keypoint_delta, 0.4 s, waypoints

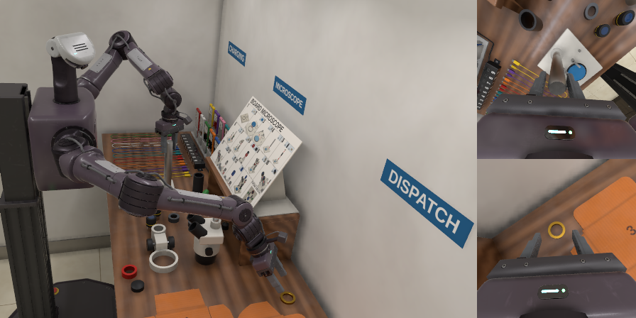R 229 873 944, 60 79 -12, -21 1 -98, 63. L -197 720 1468, 0 100 0, -62 0 -78, 41. Base. Camera 942, 5 45 89, 99 -11 0

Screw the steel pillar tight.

R500500500500499500500499500 L499500501549499486452500511 B500500500
